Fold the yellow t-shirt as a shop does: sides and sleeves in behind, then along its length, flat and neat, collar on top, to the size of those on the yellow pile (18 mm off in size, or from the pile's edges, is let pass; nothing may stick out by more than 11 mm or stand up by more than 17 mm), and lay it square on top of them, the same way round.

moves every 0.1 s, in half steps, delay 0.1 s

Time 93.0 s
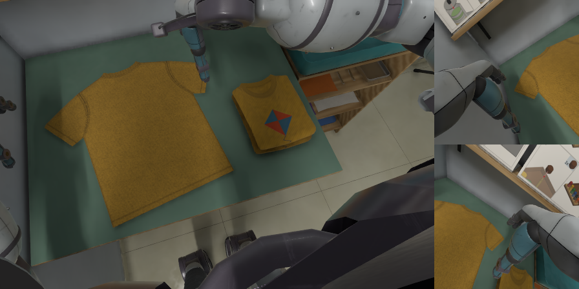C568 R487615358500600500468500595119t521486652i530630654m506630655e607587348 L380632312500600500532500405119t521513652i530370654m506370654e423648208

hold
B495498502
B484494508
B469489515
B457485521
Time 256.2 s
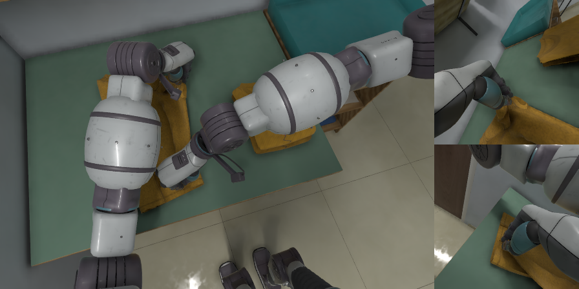C568 R476672294496600498405496468000t519547653i527563655m506559654e605591344 L472658371492598516447509415000t520453654i531439655m506438654e448637235

R508480502 L498502510500498500500
R511474503 L499502512500496500500
R514474506 L500502513500496500500
R517474507 L500504513500496500500
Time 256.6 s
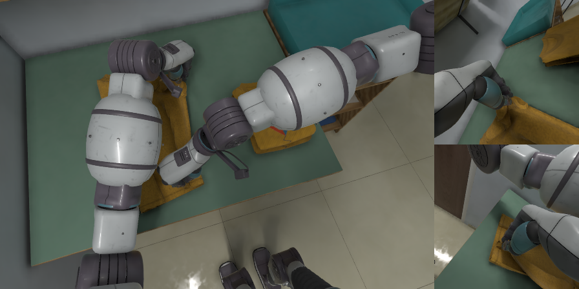C568 R478666295496600498405496468000t519547653i527563655m506559654e608588345 L472659374492599515449509414000t520453654i531439655m506438654e449637237

R521478509 L501506515502496499500
R524486512 L501508515502496499500
R527494513 L503510514500496500500
R534500516 L508512514500494500500
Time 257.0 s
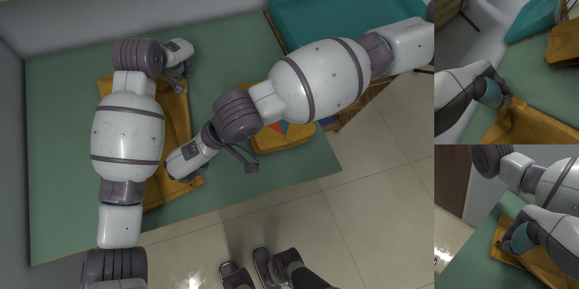C568 R484663297496600498405496468000t519547653i527563655m506559654e614585346 L472661377492599515452510413000t520453654i531439655m506438654e451637239

R537500519499500498500 L508514514502494499500
R540500520e536478504 L508514511502496499500
R539500518e538478503 L507514510500496500500
R537502519e537482501 L507516510500496500500
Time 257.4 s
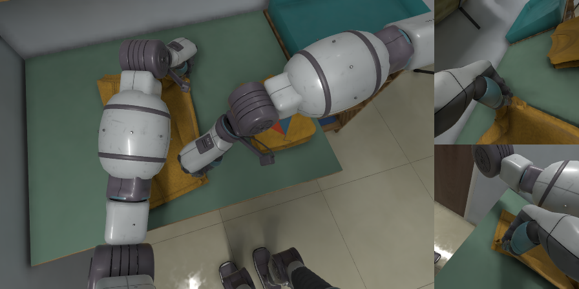C568 R491663301497600498405496468000t519547653i527563655m506559654e620582346 L474663379493598516455511411000t520453654i531439655m506438654e454638240

R534506518e533486498 L507516510
R531510515e529490496 L509514509502496499500
R528514514e527492495 L507514510
R527520513e522496495 L507516505500498500500
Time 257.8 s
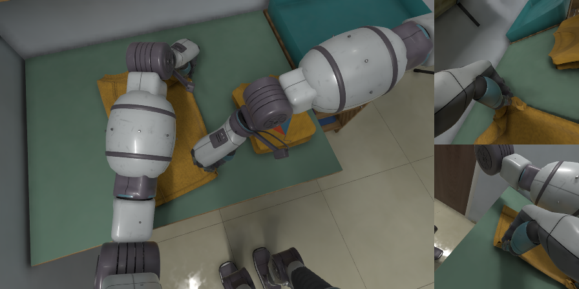C568 R499665305497600498405496468000t519547653i527563655m506559654e629579345 L475667381493598516458511410000t520453654i531439655m506438654e457639241

R524524512e520500496 L506514506500498500500
R522522511e516500496 L507512505500496500500
R518520508 L506510503
R514518509 L505508502
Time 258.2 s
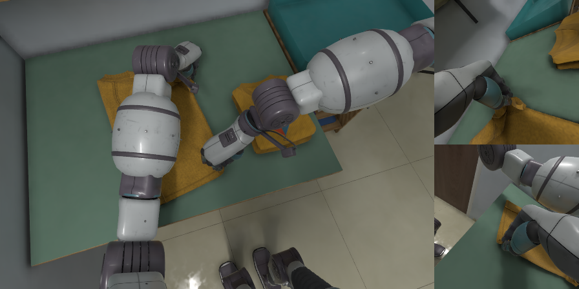C568 R503669307497600498405496468000t519547653i527563655m506559654e632579345 L477670382492599515459511409000t520453654i531439654m506438654e458640241

R510514506 L503508501
R505506502
hold
hold
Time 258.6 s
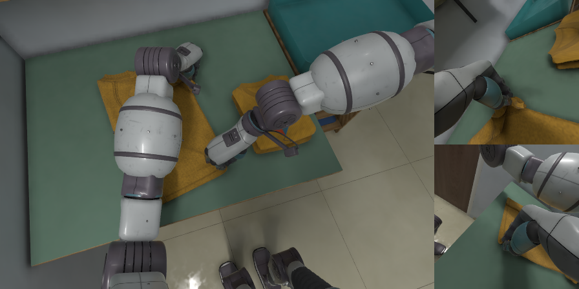C568 R505672308497600498405496468000t519547653i527563655m506559654e634579344 L477671383492598515459511409000t520453654i531439654m506438654e459640241

hold
hold
hold
R498500501
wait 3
Lt504473490i498515494m500505497
Lt503490495i498499499m500493499
Lt501513499i498482501m500484500
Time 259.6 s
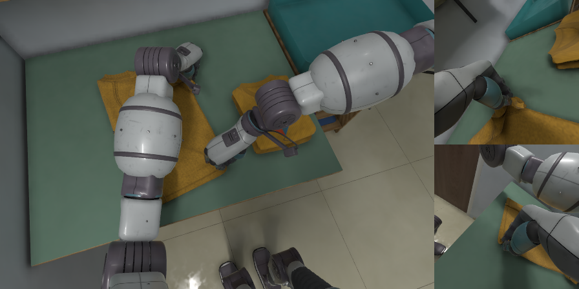C568 R505672308497600498405496468000t519547653i527563655m506559654e634579344 L477671383492599515459511409000t520452654i532440654m506437654e459640241

Lt501524500i500472501m500479501
Lt503525500i499474499m500485500
Lt501513500m500486501
Lt500503500m500492501
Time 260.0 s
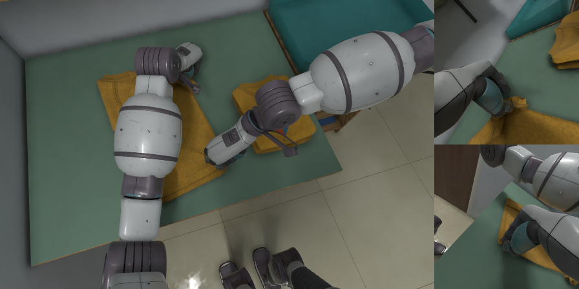C568 R505672308497600498405496468000t519547653i527563655m506559654e634579344 L477671383492599515459511409035t521472653i531415655m506418654e459640241

Lm500495501
hold
hold
L501498502
hold
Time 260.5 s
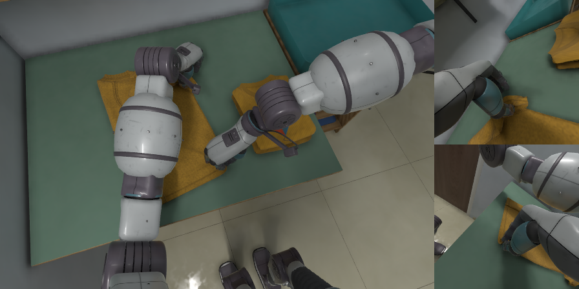C568 R505672308497600498405496468000t519547653i527563655m506559654e634579344 L477671383492599515459511409045t521475653i529409655m506410655e459640242

L500496500
hold
L499494498
L497488499
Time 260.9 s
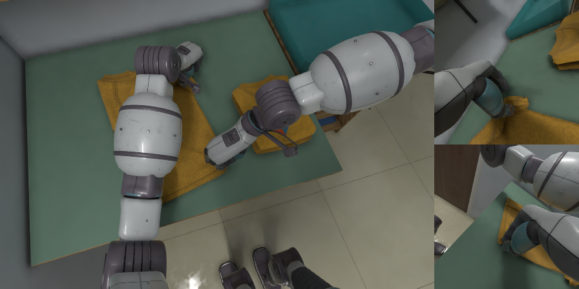C568 R505672308497600498405496468000t519547653i527563655m506559654e634579344 L477670383492599515459511409045t521475653i529409655m506410655e459640242

L496482500497500499500
L494474501496500497500
L490474498496498497500e498494510
L486478499
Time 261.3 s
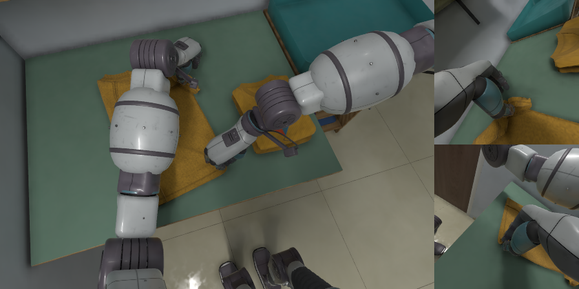C568 R505672308497600498405496468000t519547653i527563655m506559654e634579344 L476666383493599514460510409045t521475653i529409655m506410655e458639243

L482484496497500499500
L475490495496500497500
L469492494496498497500
L461494491496496497500
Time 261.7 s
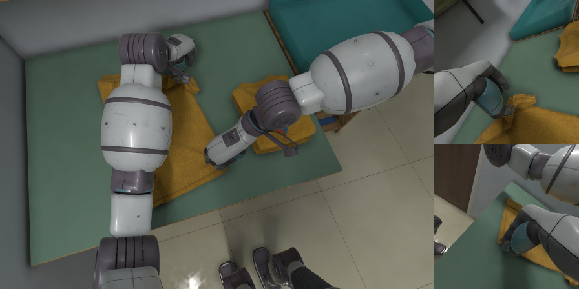C568 R505672308497600498405496468000t519547653i527563655m506559654e634579344 L472662382495599512460509409045t521475653i529409655m506410655e456638244

L458496489
L455496488497498499500
L455498488496498500500
L453498489497498499500
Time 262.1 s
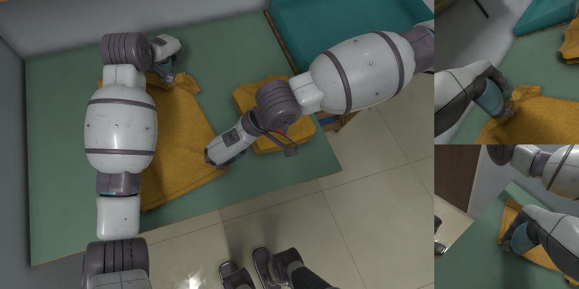C568 R505672308497600498405496468000t519547653i527563655m506559654e634579344 L462661379495599509462507408045t521475653i529409655m506410655e451636242

L463500490
L481500494499500498500
hold
hold
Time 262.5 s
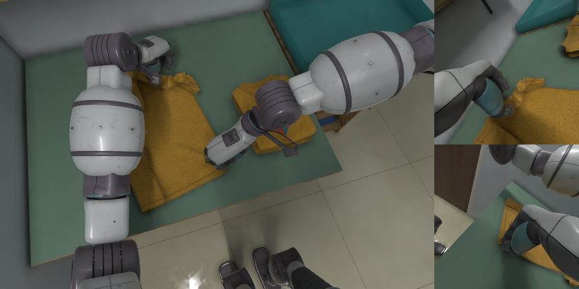C568 R505672308497600498405496468000t519547653i527563655m506559654e634579344 L456661377496600508463506407045t521475653i529409655m506410655e447635241

hold
L507500505498504501500t500496500i500503500m500504500
L515500510498508501500i500501500m500501500
L520502516500510500500t501490498i500505499m500503499
